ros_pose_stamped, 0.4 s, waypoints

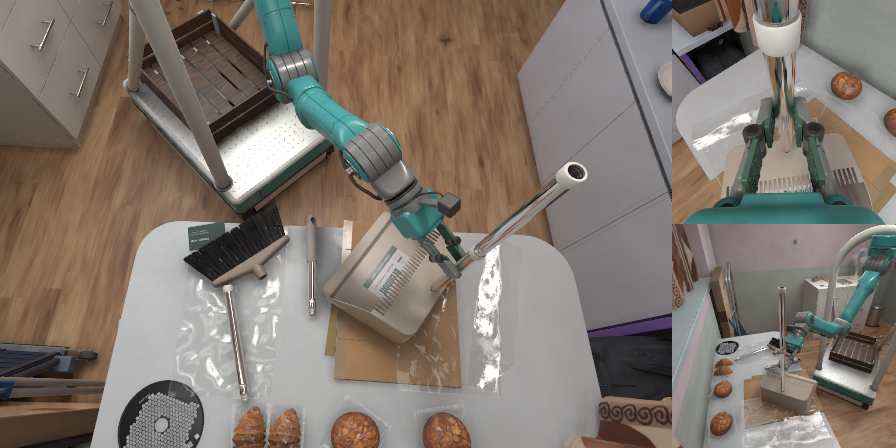R 1121 -207 248, 90 4 -44, 4 -100 0, 17. Camera 1095 -509 856, -25 31 -92, 69 72 6
pose: {position: {x: 1.1210, y: -0.2073, z: 0.2483}, orientation: {x: -0.848, y: -0.016, z: -0.529, w: 0.011}}
gripper: {position: 0.0174}

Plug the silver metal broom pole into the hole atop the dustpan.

pose: {position: {x: 1.1215, y: -0.2057, z: 0.2477}, orientation: {x: -0.848, y: 0.037, z: -0.528, w: -0.023}}
gripper: {position: 0.0006}
